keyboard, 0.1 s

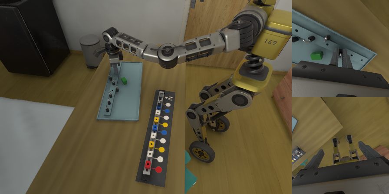R 286 341 1027, 0 100 0, 59 0 81, 110. L -159 606 756, 0 100 0, -21 0 98, 12. Base. Camera 641, 1 73 68, 100 -1 0

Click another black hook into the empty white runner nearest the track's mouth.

L> d3 r14 s4 q2 x12
